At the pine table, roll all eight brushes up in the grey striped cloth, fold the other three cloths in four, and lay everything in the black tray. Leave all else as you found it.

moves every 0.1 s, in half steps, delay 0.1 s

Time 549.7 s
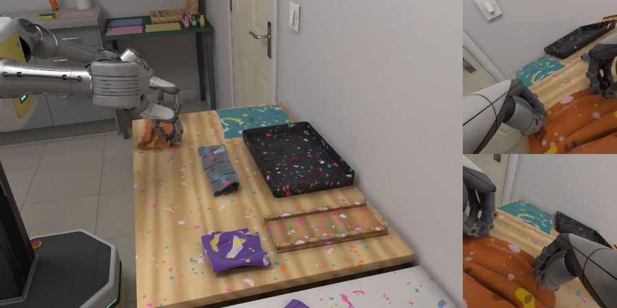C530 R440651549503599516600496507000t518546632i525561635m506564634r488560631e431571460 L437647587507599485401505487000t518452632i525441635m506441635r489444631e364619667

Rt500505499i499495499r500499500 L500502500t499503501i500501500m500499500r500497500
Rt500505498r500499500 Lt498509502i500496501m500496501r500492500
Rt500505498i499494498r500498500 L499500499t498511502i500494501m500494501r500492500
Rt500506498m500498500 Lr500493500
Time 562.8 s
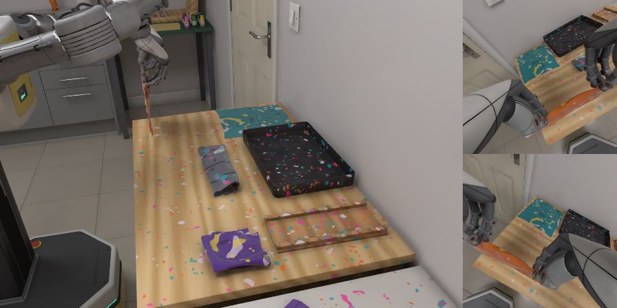C530 R429599548457590507589541520000t518546633i524561635m506561635r489555631e424543451 L421599585464590476411459480000t518456634i525442635m507442635r489447632e380571669

Rt500508497 Lt501491497
Rt500507497 Lt501491497
Rt500508497 Lt501491497
Rt500508497 Lt501491497
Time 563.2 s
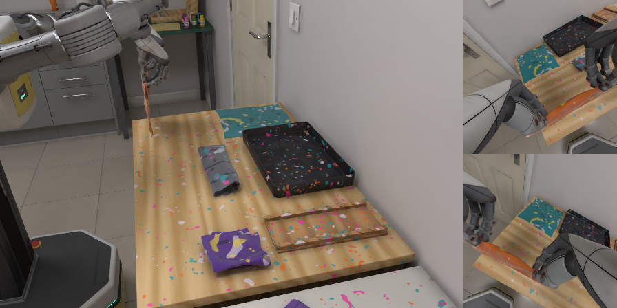C530 R429599548457590507589541520000t518546633i524560636m506561635r489555631e424543451 L421599585464590476411459480000t518456634i525442635m507442635r489447632e380571669

Rt500508497 Lt501491497
Rt500508497 Lt501491497
Rt500508497 Lt501491497
Rt500508497 Lt501491497
R499500501t500508497 L499500499t501491497
R501506501t500508497 L501506499t501491497
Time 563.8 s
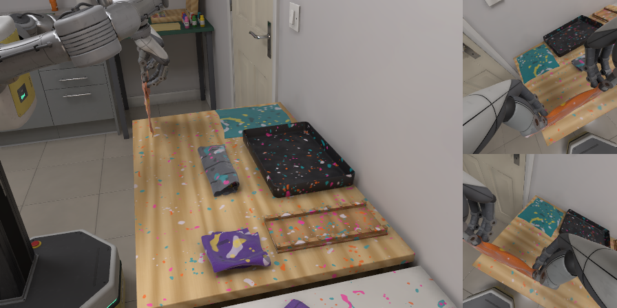C530 R429599548457590507589541520000t518546633i524560636m506561635r489555631e424543451 L421599585464590476411459480000t518456634i525442635m507442635r489447632e380571669

R504514502499500499500t500508497 L504512502t501491497
R508522503500500497500t500508497 L508520503500502497500t501491497
R513526505499500496500t500508497 L513526502t501491497
R518530505500502494500t500508497 L517530503500500494500t501491497
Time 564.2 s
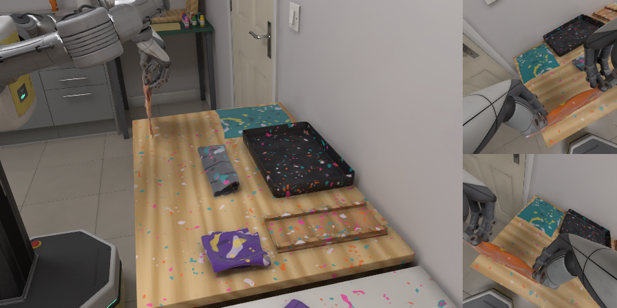C530 R430602548458590507589540520000t518546633i524560636m506561635r489555631e425545452 L422602585465590476411460480000t518456634i525442635m507442635r489447632e379573669

R524534505502502493500t500508497 L524534505502500493500t501491497
R532538505502500493500t500508497 L534538506502500493500t501491497
R539542507502500493500t500508497 L539542507502500493500t501491497
R547544508503500492500t500508497 L544544508502500490500t501491497
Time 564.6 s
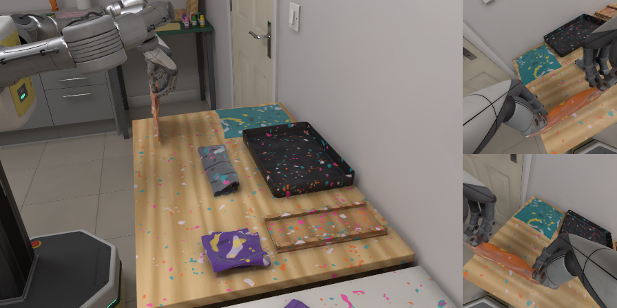C530 R437611550462592507591536520000t518546633i524560636m506561635r489555631e427550454 L429610586468592477409464480000t518456634i525442635m507442635r489447632e379580668

R547546508503500489500t500508497 L548546510502500487500t501491497
R545542509503500489500t500508497 L545544509502500487500t501491497
R545542509503500489500t500508497 L545542509503498489500t501491497
R544540508502500487500t500508497 L544542508503498489500t501491497
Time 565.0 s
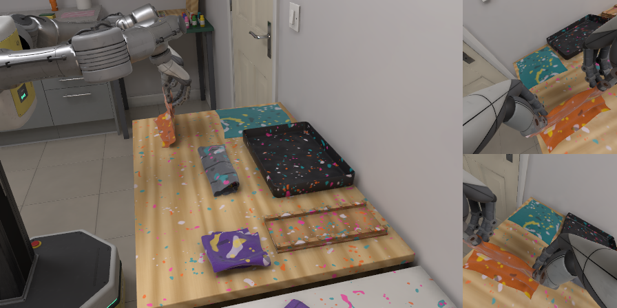C530 R448621552468594509593530521000t518546633i524560636m506561635r489555631e428556456 L440620589475594479407471480000t518456634i525442635m507442635r489447632e380586667

R544540508502500487500t500508497 L544540508502500487500t501491497
R542540509503500486500t500508497 L542540509502500487500t501491497
R542540509503500486500t500508497 L542540509502500484500t501491497
R541538508503500486500t500508497 L542538507502500484500t501491497
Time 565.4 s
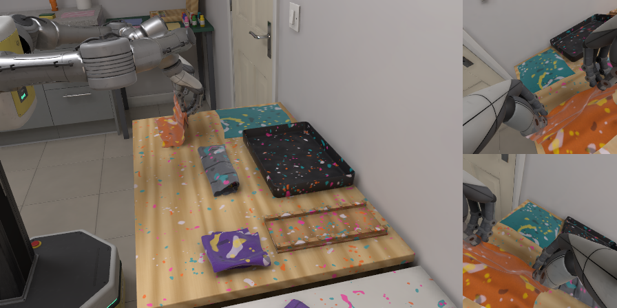C530 R458630554476597510595521522000t518546633i524560636m506561635r489555631e430561459 L450629591483596480405478479000t518456634i525442635m507442635r489447632e380592666

R541536508505502485500t500508497 L541536508502500484500t501491497
R538532508505502485500t500508497 L538532508503498486500t501491497
R534530506503500486500t500508497 L535532508503498486500t501491497
R534526506503500486500t500508497 L534528506503500483500t501491497
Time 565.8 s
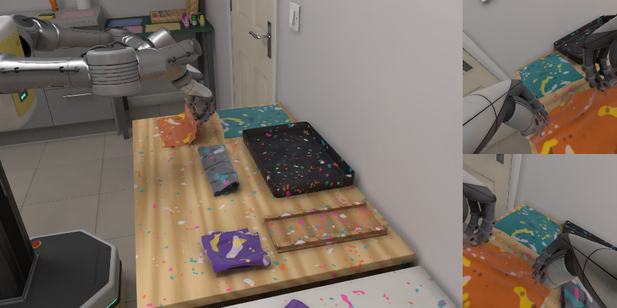C530 R466637556485598512597512521000t518546633i524560636m506561635r489555631e431565461 L458637593491598482403487479000t518456634i525442635m507442635r489447632e379597664

R531524506505500485500t500508497 L532524505503500483500t501491497
R531522506505500485500t500508497 L531522506502500484500t501491497
R527520505502500484500t500508497 L527518505503500486500t501491497
R520518503502500487500t500508497 L520518503502500487500t501491497e499512496
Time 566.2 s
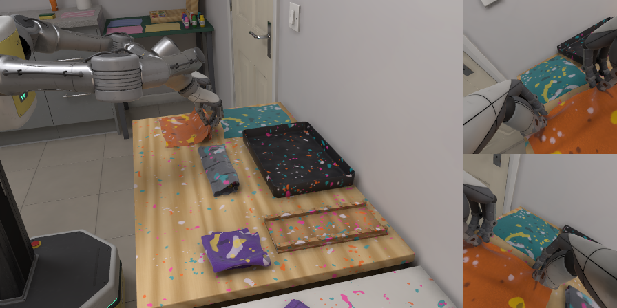C530 R474642558494599515598502522000t518546633i524560636m506561635r489555631e431569462 L466642594501599484402498479000t518456634i525442635m507442635r489447632e379602662

R511516503503500489500t500508497 L511518503502500490500t501491497e496516496
R503518500503500492500t500508497 L503518500502500490500t501491497e493522496
R496518498502500493500t500508497 L496518498500500492500t501491497e492522497
R493514498500500494500t500508497 L494514497500500494500t501491497e494516497
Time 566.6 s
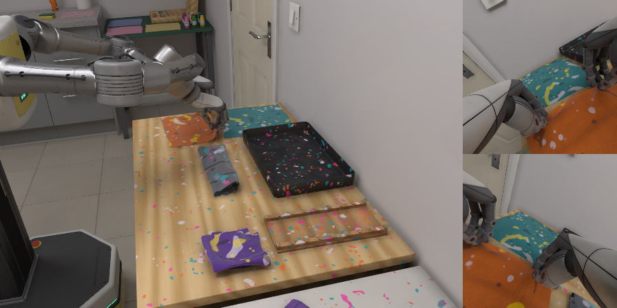C530 R477647559502599517597494522000t518546633i524560636m506561635r489555631e431571463 L469647595509599486402506479000t518456634i525442635m507442635r489447632e378605662

R494508500t500508497 L496510498t501491497e497510497
R497504500t500504499i500495499m500499500r500502500 L497504500t500495498i499503498m500501499r500497500
Rt499497500i500499499m501500500r500505500 Lt499501500i500499500m500498500r500493500
Rt499494501i500501500m500500501r500506500 Lt499505501i500497500m500497500r500493500
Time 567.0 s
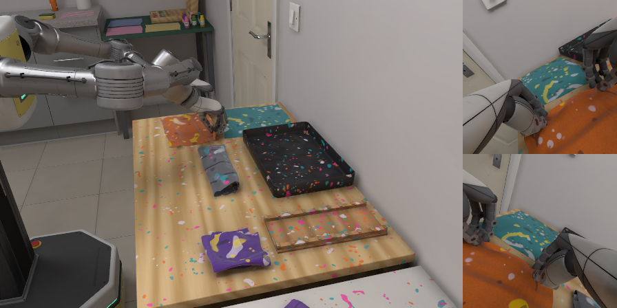C530 R477649559505599517597492522000t518546633i525560636m506561635r489556631e431573463 L469649595511598486403508479000t518456634i525442635m507442635r489447631e377607662

Rt499494501i500502500 Lm500497500r500494500
hold
Rt499497500i500503500m500502500r500503500 Lt500503500i500498500m500498500r500497500
Rt500497500i500503500m500503500r500503500 L499498499t500503500i500497500m500497500r500496500
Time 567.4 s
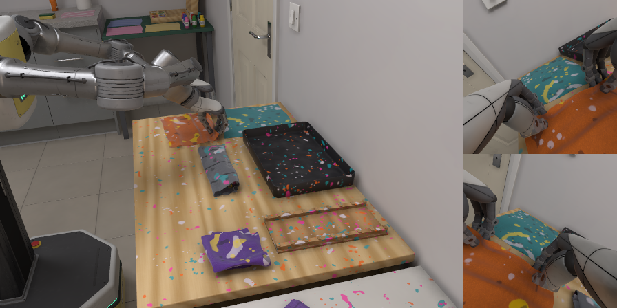C530 R477649559505599517597492522005t517540634i525561636m506561636r489561631e431573463 L469649595511598486403508479005t517460634i525439635m507439635r489439631e377607662

hold
hold
Rt500498500i500502500m500502500r500502500 Lt500502500i500498500m500498500r500498500
Rt500497500i500503500m500503500r500503500 Lt500503500i500497500m500497500r500497500
hold
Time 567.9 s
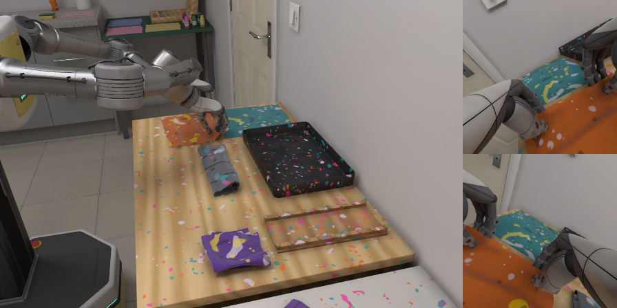C530 R477649559505599517597492522012t516537634i525564636m506564636r488565631e431573463 L469649595511598486403508479011t516463634i525436635m507436635r489435631e377607662

hold
Rt500498500i500501500m500502500r500502500 Lt500502500i500498500m500498500r500499500
Rt500497500i500503500m500503500r500503500 Lt500503500i500497500m500497500r500497500
hold
Ri500502500
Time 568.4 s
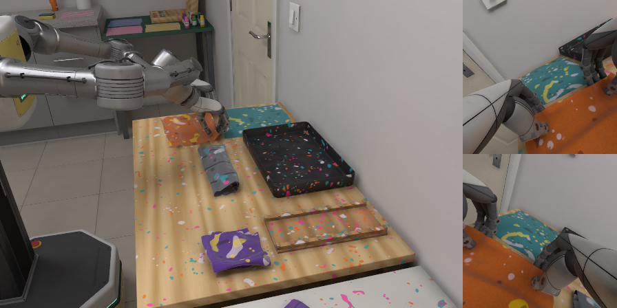C530 R477649559505599517597492522019t516533634i525568636m506568636r488569631e431573463 L469649595511598486403508479019t516467634i525432635m507432635r489431631e377607662

R499496499t500499500i500501500m500501500r500502500 L497496500t500502500i500498500m500498500r500499500
R497490500t500497500i500503500m500503500r500503500 L497490500t500503500i500497500m500497500r500497500
R496480498t500498500i500502500m500502500r500502500 L496480498t500502500i500498500m500498500r500498500
R494472497t499495500i500505500m500505500r500504500 L494472497t499504500i500496500m500496500r500496500
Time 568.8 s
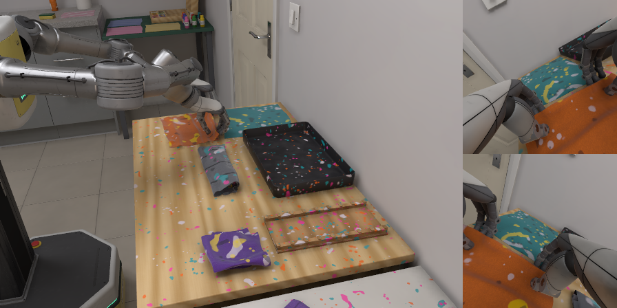C530 R477648559504599517597492522025t515530634i525571636m506571636r488572631e431572463 L469648595511598486403508479025t515470634i525428635m507428635r489428631e377607662

R493468498t500499500i500501500m500501500r500501500 L493468498t500502500i500498500m500498500r500498500
R492472500500500503500t499496500i500504500m500504500r500504500 L493472498500500503500t499505500i500496500m500495500r500496500
R490480498t500499500i500501500m500501500r500501500 L492478500t500502500i500499500m500499500r500499500
R487488495500500503500t499495500i500504500m500505500r500505500e500488500 L487488498500500503500t499504500i500496500m499496500r500496500
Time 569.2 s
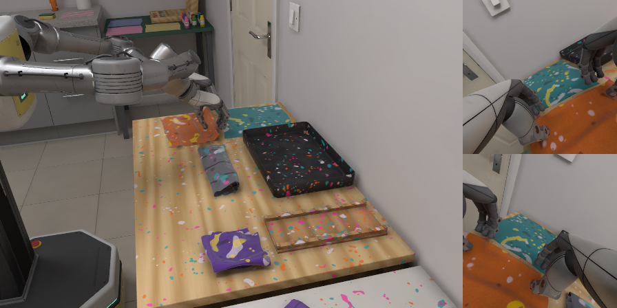C530 R476643558504599517597492522030t515528634i525574636m506574636r488574631e431569462 L468643595511598486403507479031t515473634i525426635m507425635r489425631e377604663

R480496494t500499500i500501500m500501500r500501500 L480494497t500501500i500499500m499499500r500499500
R472498494500500503500t499496500i500504500m500504500r500504500 L472498494500500503500t499504500i500495500m500496500r500495500
R465498495t500499500i500501500m500501500r500501500 L465498492t500501500i500499500m500499500r500499500
R461498493498500504500t499496500i500504500m500504500r500504500 L461498491498500504500t499505500i500496500m500496500r500496500e493498507
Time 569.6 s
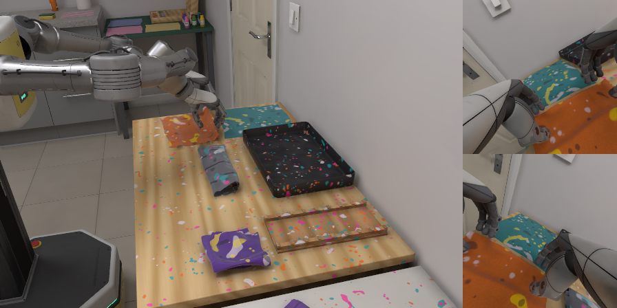C530 R472642557502599517597494522037t514524634i525577636m506577636r488578631e431567461 L464642594509599486402506479037t514476634i525422635m506422635r489422632e377604664

R458498491t500499500i500501500m500501500r500501500 L458500491t500502500i500499500m500499500r500499500e491498508
R458498491498500504500t499496500i500504500m500504500r500504500 L458500491500500503500t499505500i500496500m500496500r500496500
R459500492t500499500i500501500m500501500r500501500 L459500492500500503500t500501500i500499500m500499500r500499500
R462500492500500503500t499496500i500504500m500504500r500504500 L465496492500500503500t499504500i500496500m500496500r500496500
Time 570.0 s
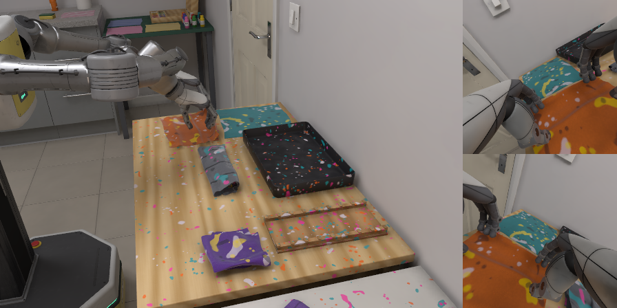C530 R464642556500599516598496522043t514522634i525580636m506581636r488581632e430566458 L456642592507599485402504479044t514480634i525419635m506419635r489419632e374604666

R469498494t500499500i500501500m500501500r500501500 L469498494500500503500t500501500i500499500m500499500r500499500
R478498494499500501500t499496500i500504500m500504500r500504500 L478498494500500503500t499504500i500496500m500495500r500495500
R486498497499500501500t499493500i500506500m500506500r500506500 L485498495t499506500i500493500m500493500r500493500
Rt498490500i500509500m500509500r500509500 L493498498t498509500i500490500m500490500r500490500
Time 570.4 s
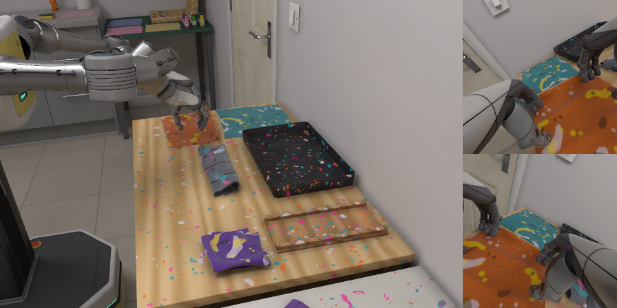C530 R458642554499599516598498522049t513519634i525583636m506584636r488584632e430566457 L449642591505599485402502478050t513483634i525416635m506416635r489415632e373605667

R497498500t498490500i500510500m500510500r500510500 Lt499509500i500491500m500491500r500491500
hold
hold
R503500500t500501500i500499500m500499500r500499500 L503500500t500499500i500501500m500501500r500501500
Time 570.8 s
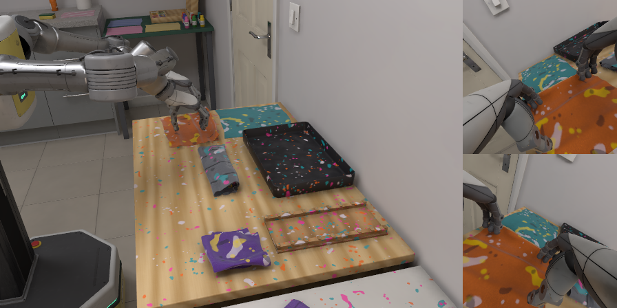C530 R457642554498599515598498522071t512508634i525594636m506595636r488595632e430566457 L449642590505599485402502478071t512492634i525405636m506405635r489404632e372605667

R510502502t500501500i500499500 L508502503t500499500m500502500
R521506505t501503500i500497500m500496500r500497500 L515506505t501497500i500503500m500504500r500504500
R528510506t500501500i499500500m500500499r500496500 L522510506t500499500i500501500m500501500r500505500
R531512506t500505500i500497500m500499499 L525512506499500501500t500494500i500503500m500501500
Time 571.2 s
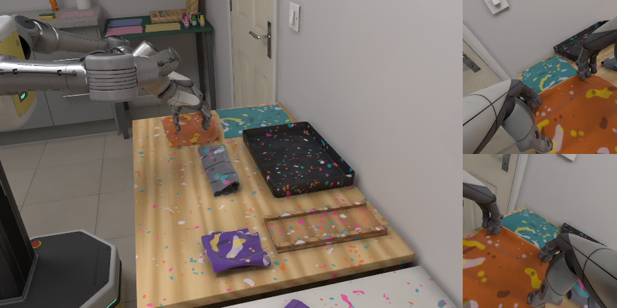C530 R459643555498599515598498522070t512508634i525594636m506594636r488594632e430567458 L451642591505599485402502478069t512492634i525406635m506406635r489406632e373605667

R528512506501500501500t500500499i500498500m500497500 L524514508t500500499m500503500r500501500
R524512505t500502500i500496500m500495500r500497500 L518512505t500497500i500505500m500505500r500503500
R517512503t501503500i500496500 L511512503t500501500i500501500m500501500
R507512502t500505500i500498500m500500499 L506512503t500494500i500503500m500501500
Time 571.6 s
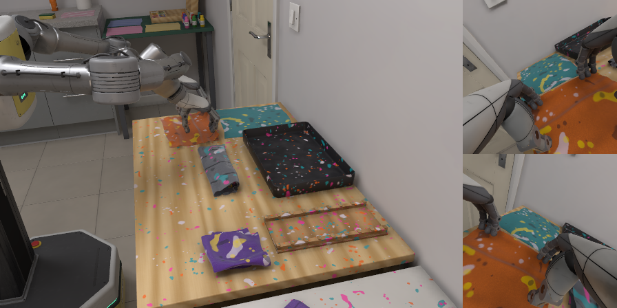C530 R466646556497599516598499522064t512510634i525591636m506590635r488590632e431569460 L456646593504599484402500479063t512489634i525410635m506410635r489409632e374606665

R500512500t500501500m500499500 L500512500t500499500i500501500m500501500
R500512500r500499500 L499512499m500501500e501502499
R500512500t500504500i500497500m500498501r500495500 L500512500t500496500i500504500m500503500r500504500
R499510499t500501500i500499500m500499500r501500500 L500510500t500499500i500501500m500501500r500500499
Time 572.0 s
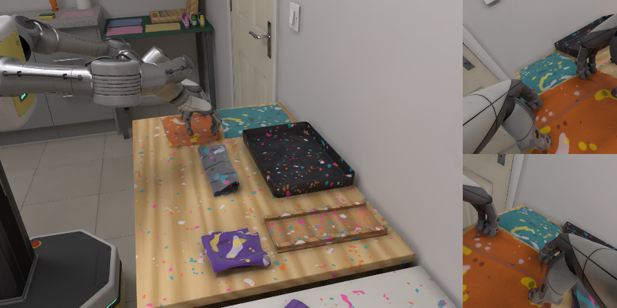C530 R467648557497599516598499522059t512513634i525589636m506588635r488589632e431571461 L457649593504599484402501479059t512487634i525412636m506411635r489412632e373607665

R499506499t500504500i500498500m500499500r500498500 L499508499r500499500
R499502499t500499500i500501500r500502500 Li500498500
hold
hold
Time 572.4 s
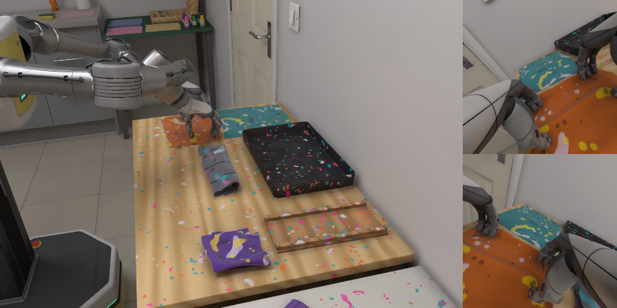C530 R467650557497599516598499522057t513515634i525588636m506587635r489587632e431572461 L457650593504599484402501478057t513486634i525412636m506412635r489412632e373608665

R497500500t500499500m500501500
L499500499
R497502500r500501500 L499502499
hold
L497502500
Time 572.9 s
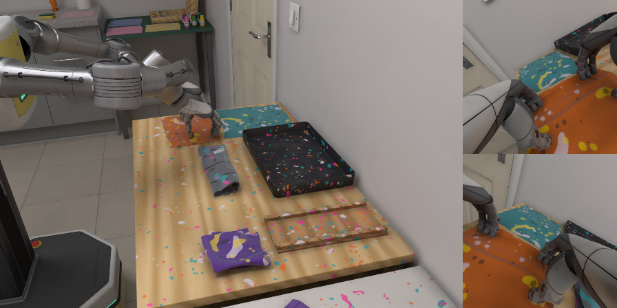C530 R467651557498599516598499522057t513514634i525588636m506588635r489588632e431572461 L457651593504599484402501478057t513486634i525412636m506412635r489412632e373608665

R499502499
L499504499
hold
R499502501
hold
R499502499499500501500
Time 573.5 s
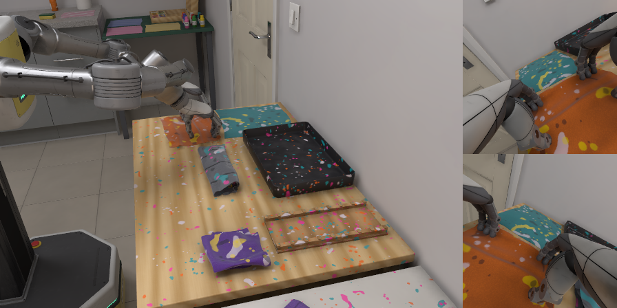C530 R467651557498599516598499522057t513514634i525588636m506588635r489588632e431572461 L457651593505599485402501478057t513486634i525412636m506412635r489412632e373608665

Rr500501499 Lr500500499
Lm500500501
Rm500500501
hold
Rr500500501 Lr500500501
R497504500500500500500 Lm500499501
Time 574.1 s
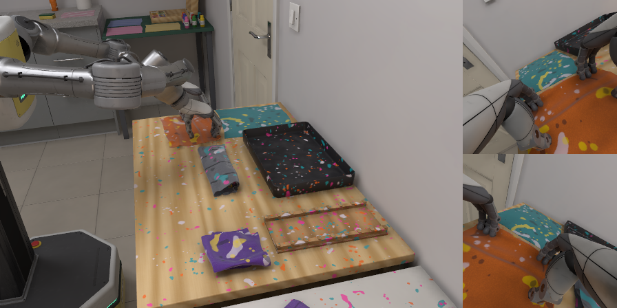C530 R467651557498599515598499522057t513514634i525588636m507588635r489589631e431572461 L457651593505599485402502478057t513486634i525412636m506413635r489412631e373608665

hold
R497502500501500499500 L499504499500500500500
Rt500502500i500499500r500497500 L497504500t500498500i500501500m500500501r500503500
R496502498t500506500i500497500m500498500r500494500 L496504498t500494500i500503500m500501500r500506500
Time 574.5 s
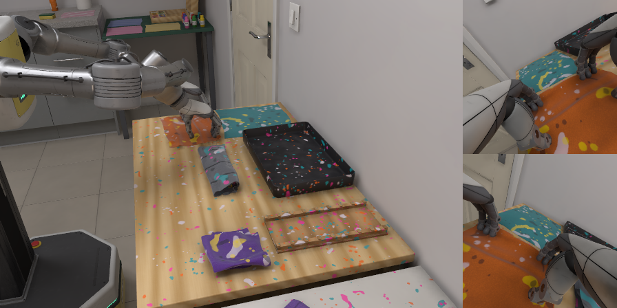C530 R467651557499599516598497522057t513514634i525588636m506587635r489588631e431572461 L457651593506599485402502478057t513486634i525412636m506413635r489412632e373608665

Rt500502500m500497500r500497500 L494504497t501489499i500506500m500503500
R493504498t500503500m500498500r500496500 L494504497t501488498i500507499m500504499r500504500
Rt500507499i500495499m500496500r500496500 L493504498t500490498i500507499m500506499r500504500
R493502498t501512498i500493499m500495500 Lt500494499m500506500r500505500
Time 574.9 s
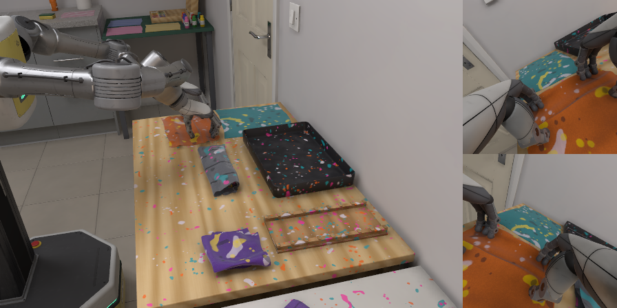C530 R467651557499599516598497522051t513518634i525585636m507586635r489584632e431572461 L457651593506599485402502478041t515475633i525419635m507415634r489418632e373609665

R493502498t501511498r500496500 L494502500500500500500t499497500i500503500
R493504498500500500500t500508499i500495500m500494500r500496500 L494504500t499500500r500504500
Rt500505500i500496500m500495500r500495500 L493504498m500503500r500504500
R493502498t499502500m500495500r500496500 Lt499502501
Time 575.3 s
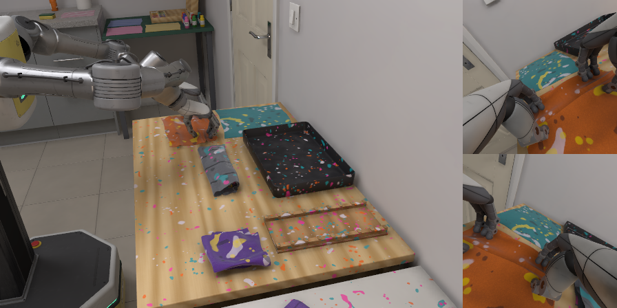C530 R466651556500599516598497522033t515530633i525577635m507581635r489578631e431573461 L456651593506599485402503479034t515471633i525423635m507419634r489423632e372609665

R493504498t499501500i500497500m500496500r500495500 L493504498t499499500i500501500
R493504498t499499500m500497500r500496500 Lt499498500i500502500m500502500r500502500
Rt499499500i500499500 L494506500t500493499i500504500m500504500
R493504498t499496501i500501500r500501500 L494506500500500500500t500494499r500502500
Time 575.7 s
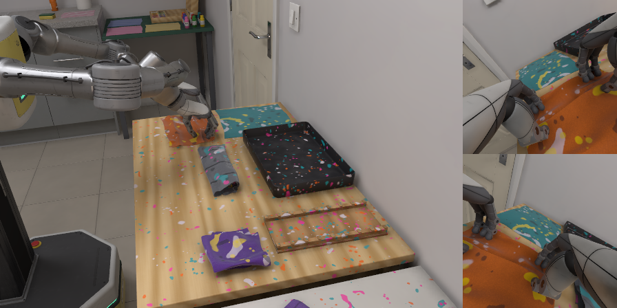C530 R465651556500599516598497522028t516531633i525574635m507577634r489573631e431573461 L455651592506599485402503479032t515471633i525424635m507421634r489425631e372609665

R493504498500500500500t499495502m500499501r500503500 L493504498t500494499i500504499m500504500r500502500
R493504498t499496501r500503500 Lt500496499i500504499m500504500r500503500
R493504498t500499501i500499501m500498501r500501500 L494504500t499497499r500503500
Rt500502499i500499500m499500500r500497500 L494504500t499497499i500502500
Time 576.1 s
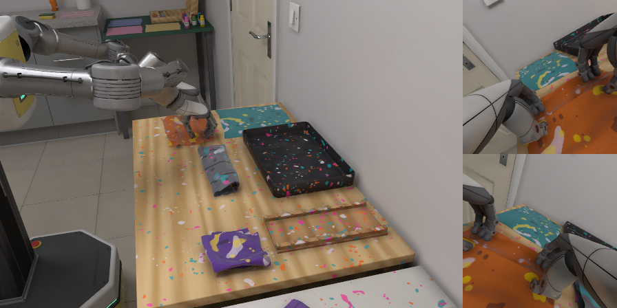C530 R464651556501599516597496522032t515528634i525575635m507576635r489575631e431573460 L455651592507599486402504479020t516464632i525430634m507426634r489428631e372610665

R493504498t501507499i500497500m499499500r500496500 L493504498t499498500i500502500m500502500r499502500
Rt501512498i500495499m500497500r500496500 Lt499498500
R494504497t501510498m500497500 L494504500t499498500i500502500m500502500r500502500
R494506497t500507498i500496499m500497500r500498500 L494504500500498500500t499498500m500502501r500502500
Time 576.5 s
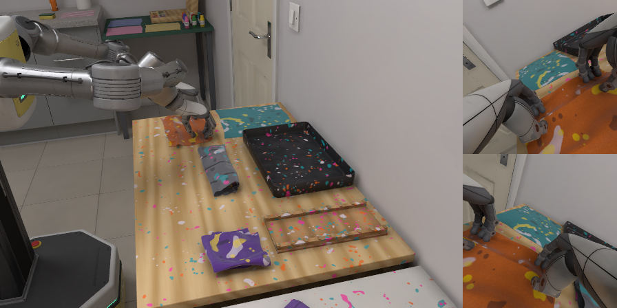C530 R464651556501599516597496522021t516536633i525571635m507575634r489571631e431573460 L454651592507599486402504479016t517462632i525431634m507428634r488430631e372610665

R493504498500500500500t500504499i499497499m500497500r500497500 L494504500t499498500i500502500m500503501r500503500
R493504498t499503499 L493504498t499498500
R493504498t499502500i500498500 Lt499498500i500502500m500503500r500502500
R493504498501500501500t499502500m500498500 L494504500t499498500i500502500r500502500
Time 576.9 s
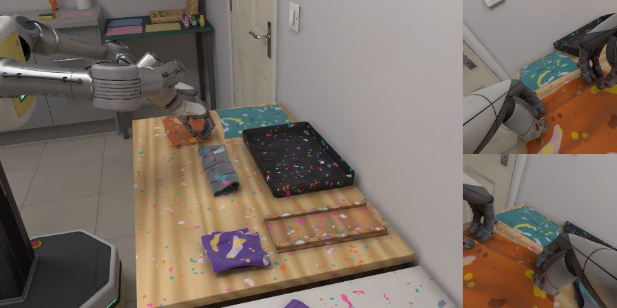C530 R463651556501599516597495522012t517541631i524568634m507572634r489569631e431573460 L453651592507599486402504478012t517460632i525433634m507430634r489432631e371610665

R493506498t499501500r500499500 L494504500t499498500m500502500r500502500
R493506498t499502500i500498500m500498500r500498500 L493504498500500500500t499498499i500502500m499502500r500502500
R492504500500500500500t499502500 Lt499498499m499503500r500502500
R492504500t499502500m500498501r500498500 L494504500t499498500i499502500
